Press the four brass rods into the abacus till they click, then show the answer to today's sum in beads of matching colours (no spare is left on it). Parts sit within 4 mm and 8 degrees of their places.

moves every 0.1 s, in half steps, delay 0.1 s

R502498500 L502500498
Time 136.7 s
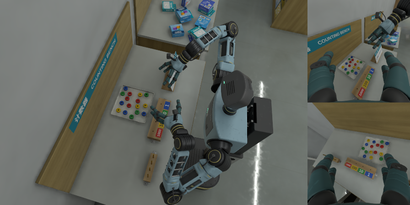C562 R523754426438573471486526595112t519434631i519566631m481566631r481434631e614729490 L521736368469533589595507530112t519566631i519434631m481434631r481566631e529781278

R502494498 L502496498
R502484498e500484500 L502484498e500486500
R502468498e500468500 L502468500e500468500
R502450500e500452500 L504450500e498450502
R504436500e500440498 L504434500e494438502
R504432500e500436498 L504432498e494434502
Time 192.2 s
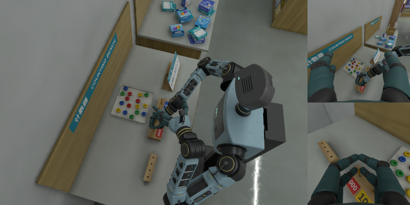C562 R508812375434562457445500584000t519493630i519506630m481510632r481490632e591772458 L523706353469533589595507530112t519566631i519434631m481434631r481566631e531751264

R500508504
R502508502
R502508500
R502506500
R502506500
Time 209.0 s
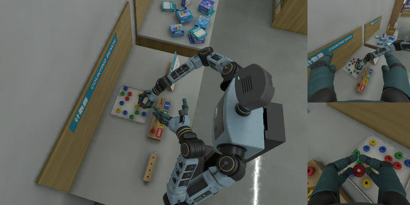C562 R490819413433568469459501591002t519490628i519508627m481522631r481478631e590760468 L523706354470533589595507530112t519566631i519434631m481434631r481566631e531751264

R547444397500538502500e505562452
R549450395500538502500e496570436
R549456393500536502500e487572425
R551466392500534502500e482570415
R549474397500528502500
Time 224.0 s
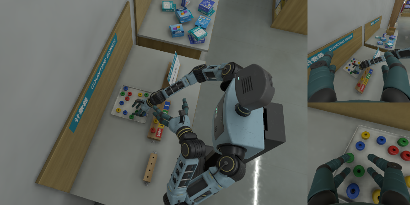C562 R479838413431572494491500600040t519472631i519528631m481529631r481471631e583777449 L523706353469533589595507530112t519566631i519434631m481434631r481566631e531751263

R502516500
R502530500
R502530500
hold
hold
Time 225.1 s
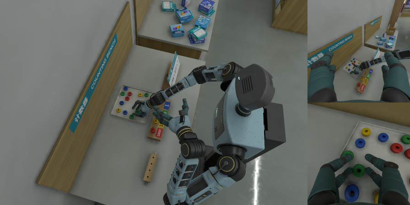C562 R479842413431572494491500600023t519480631i519520631m481523631r481478631e583778447 L523706353469533589595507530112t519566631i519434631m481434631r481566631e531751264

R500502500t500503498i500493497m500489496r500510497
R502486500t500505498i500491497r500511497
R504466500t500505499i500492498m500488497r500511497
R516438499500504500500m500488497r500511497e510484529
R532418498
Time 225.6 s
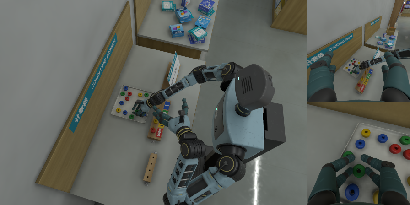C562 R479839412431572494491500600010t519485629i519511628m481522631r481479631e583777447 L523706353469533589595507530112t519566631i519434631m481434631r481566631e531751264

R556406496500508500500
R576404495500510500500
R594406494500512500500
R606412493500514500500e561478544
R612422491500514500500e561476542
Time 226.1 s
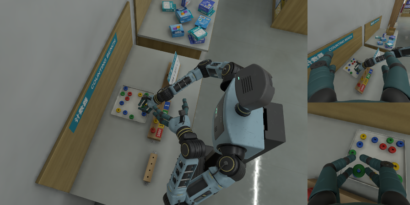C562 R492821412431572498497500600007t519486629i519509628m481522631r481479631e591774456 L523706354470533589595507530112t519566631i519434631m481434631r481566631e531751264

R612434491500512500500e559474538
R602450491500510500500e554478531
R588468492e546482523
R564490496500504500500e535488514
R544506497e524496506
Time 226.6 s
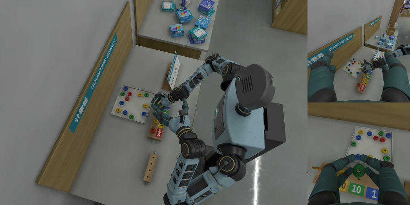C562 R512810410431572503504500600007t519486629i519509628m481522631r481479631e603769463 L523706354470533589595507530112t519566631i519434631m481434631r481566631e531751263

R524512498500502500500e514500501
Re506502500
hold
hold
hold
hold
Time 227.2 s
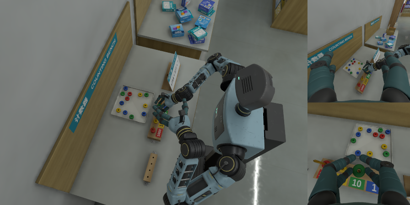C562 R516811410431572503505500600007t519486629i519509628m481522631r481479631e606769464 L523706354469533589595507530112t519566631i519434631m481434631r481566631e531751264

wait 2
R502504500
R502510498
R502520498
R502532498
R502550500
R502568500
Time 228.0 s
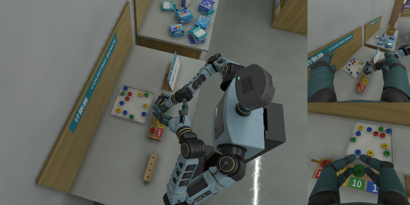C562 R516814410431572503505500600007t519486629i519509628m481522631r481479631e606770464 L523706354469533589595507530112t519566631i519434631m481434631r481566631e531751264

R502582500e505520482
R502588498
R502576500
R504558500
R504534500e509514483
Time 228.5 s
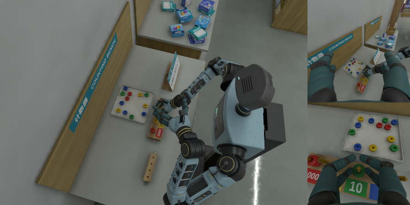C562 R516830410431572503505500600007t519486629i519509628m481522631r481479631e608774460 L523706354469533589595507530112t519566631i519434631m481434631r481566631e531751264

hold
hold
hold
hold
hold
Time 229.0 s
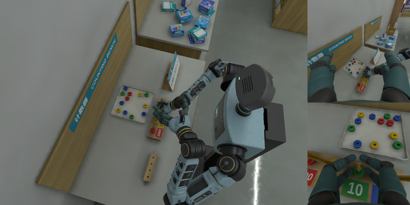C562 R516834410431572503505500600007t519486629i519509628m481522631r481479631e609775458 L523706354469533589595507530112t519566631i519434631m481434631r481566631e531751264

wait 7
R502500500i500501500m500489497
Rt500496501i500506501m500494498r500506498
R502496500t500490502i500514503m500501500r500498500
R502492500t500486502i500517503m500506500r500493500
R502476500i500514502m500507500r500493500
R502456500i500509501r500494500
R502430500m500503500r500497500
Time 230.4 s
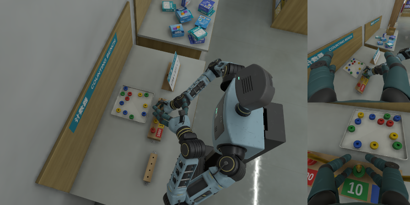C562 R516833410431572503505500600034t519474631i519524631m481526631r481474631e609775458 L523706354469533589595507530112t519566631i519434631m481434631r481566631e531751264

R500408502500502500500r500499500
R491400519500512500500e483478521
R480408535500524500500e477484514
R470438558500536500500e474496502
R462472569500544500500
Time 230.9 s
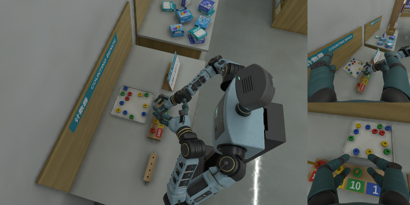C562 R515818411431572505508500600040t519472631i519528631m481529631r481471631e607771462 L523706354469533589595507530112t519566631i519434631m481434631r481566631e531751263

R461500573500548500500e486534465
R463514571502550502500e492550446
R466522566502550502500e494558432
R470528562502550502500e489558425
R472532560502550500500e483552421
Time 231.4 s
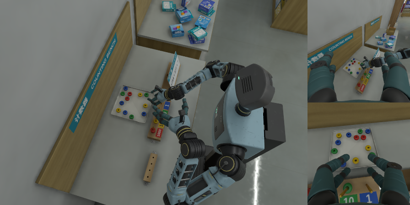C562 R507814427437572528541500591040t519472631i519528631m481529631r481471631e604777455 L523706354469533589595507530112t519566631i519434631m481434631r481566631e531751263

R472534558502550500500e477548417
R472538558500550500500e472544412
R472542556500550502500e468540406
R474550558502550500500e461534400
R474556556502550500500e453524401
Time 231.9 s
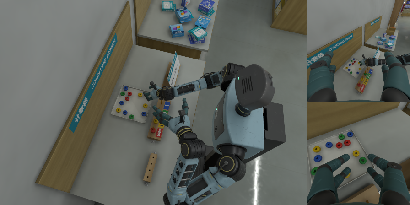C562 R501820439449572546567500574040t519472631i519528631m481529631r481471631e600787439 L523706354469533589595507530112t519566631i519434631m481434631r481566631e531751264

R477562550502544500500e450516405
R483566539502538500500e452506417
R490560525502526500500e464502438
R497550512500516500500e475500454
R500532504
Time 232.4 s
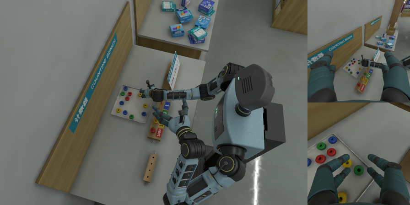C562 R496832449466572560587500550040t519472631i519528631m481529631r481471631e591790422 L523706353469533589595507530112t519566631i519434631m481434631r481566631e531751263

R502516500
hold
hold
hold
R502516500
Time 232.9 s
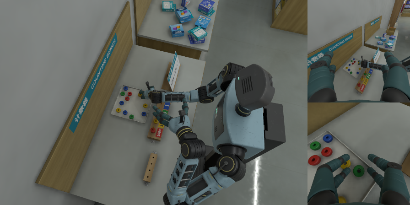C562 R496837450469572562589500545040t519472631i519528631m481529631r481471631e589790418 L523706353469533589595507530112t519566631i519434631m481434631r481566631e531751263

R500530502e493498488
R500530500
R502518500
hold
hold
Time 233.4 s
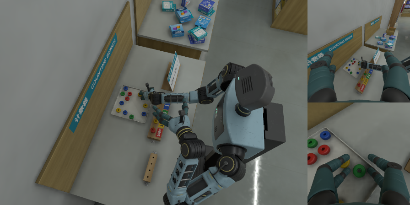C562 R495842450469572562589500545040t519472631i519528631m481529631r481471631e589790417 L523706353469533589595507530112t519566631i519434631m481434631r481566631e531751263

R502502502t500506500i500494500m500495500r500505500
Rt500512500i500488500m500489500r500511500
Rm500488500r500511500
Rt500505500i500495500m500490500r500510500
Rt500501500i500498500m500499500r500501500
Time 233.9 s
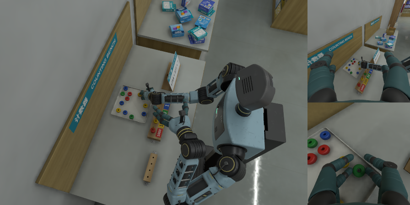C562 R496842450469572562589500545020t519482631i519519631m481522631r481478631e589790417 L523706353469533589595507530112t519566631i519434631m481434631r481566631e531751263

R502502502t500502499i500496499m500494498r500505498
R502486502t500506498i500491497m500489496r500510496
R504466498500498502500t500507497i500490496m500487496r500512496
R509440487502486502500t500505498m500488496
R516426475502474502500t500502499
R523422460502462500500
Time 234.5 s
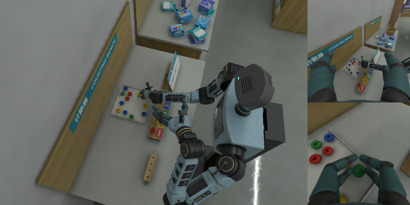C562 R496836449466572561587500549004t519489628i519509627m481522631r481479631e590790417 L523706354470533589595507530112t519566631i519434631m481434631r481566631e531751263

R527428452500456500500i500500501
R531438448500454500500e564506526
R531448448500452500500
R531454446500452500500i500500499
R531458446500450500500i500500499
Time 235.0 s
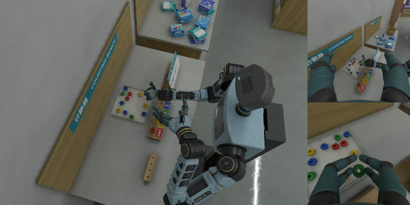C562 R501823439450572548569500572003t519489628i519509628m481522631r481479631e603792420 L523706353470533589595507530112t519566631i519434631m481434631r481566631e531751263

R530460444500450500500
R532462444500450500500
R532464442500450500500e543486543
R534466440500450500500e539484548
R538468435500450500500e537482548
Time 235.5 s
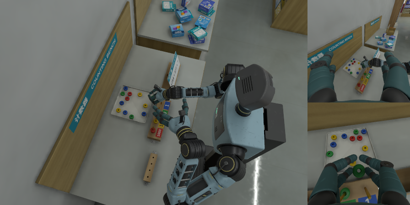C562 R507815428436572528541500591003t519489628i519508627m481522631r481479631e614791427 L523706353470533589595507530112t519566631i519434631m481434631r481566631e531751264

R540470431500452500500e535482542
R541474429500456500500e530484534
R538482433500462500500e526486526
R531496446500472498500e519488517
R522508462500480498500e515492511
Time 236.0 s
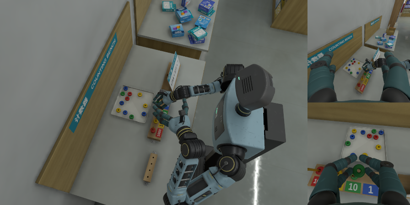C562 R514810414431572508511499599003t519489628i519508627m481522631r481479631e622788435 L523706353470533589595507530112t519566631i519434631m481434631r481566631e531751264

R513512479
hold
hold
hold
hold
R502504500
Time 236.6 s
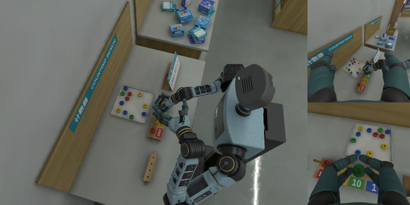C562 R516811410431572504505499600003t519489628i519508627m481522631r481479631e623787436 L523706353469533589595507530112t519566631i519434631m481434631r481566631e531751264

R502510500
R500520500
R500530500
R502544500
R502556500
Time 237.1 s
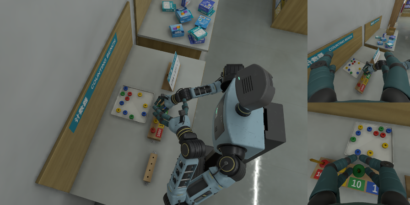C562 R516814410431572504505499600003t519489628i519508627m481522631r481479631e624787436 L523706353469533589595507530112t519566631i519434631m481434631r481566631e531751263

R504568500
R502572500e506500496
R502562500
R502546500
R502526500
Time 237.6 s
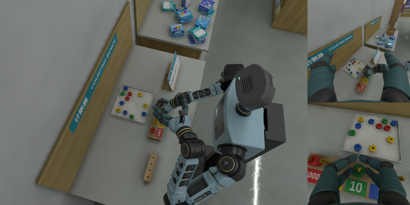C562 R516828410431572504505499600003t519489628i519508627m481522631r481479631e625787434 L523706353469533589595507530112t519566631i519434631m481434631r481566631e531751263

hold
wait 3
R502500500
R502498500t500496501i500505502m500493498r500507498
R502496500t500488502i500513503m500501499r500499499
R502492500t500484502i500519503m500506500r500493500
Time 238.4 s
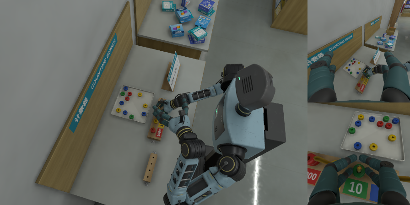C562 R516830410431572504505499600004t519489628i519509627m481522631r481479631e626787434 L523706353469533589595507530112t519566631i519434631m481434631r481566631e531751263

R502478500t500486502i500516503m500506501r500493501
R502460500t500492501m500506501r500493501
R502436500m500503500r500497500
R496420500500498502500i500502500r500499500
R468426496500488502500e458500525
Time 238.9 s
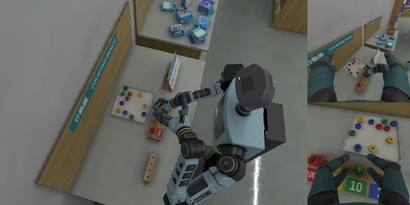C562 R516825410431572504505499600040t519472631i519527631m481528631r481471631e626787434 L523706353469533589595507530112t519566631i519434631m481434631r481566631e531751263

R435446492498476502500e426502535
R411476488498464504500e407498542
R403500486498456504500
R407514488498454504500
R413520490496452504500
